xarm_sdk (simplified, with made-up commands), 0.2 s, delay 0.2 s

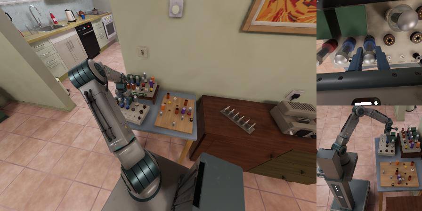R 450 -411 122, 1 0 -100, -100 -5 -1, 26. Base. Head -67 47. Camera -46 78 772, 27 -63 -73, -92 -40 0
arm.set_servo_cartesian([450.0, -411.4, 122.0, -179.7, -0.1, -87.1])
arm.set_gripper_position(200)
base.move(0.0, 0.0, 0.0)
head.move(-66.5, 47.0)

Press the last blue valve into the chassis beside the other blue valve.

arm.set_servo_cartesian([450.1, -411.3, 106.3, -180.0, 0.0, -87.2])
arm.set_gripper_position(0)
base.move(0.1, 0.0, 0.0)
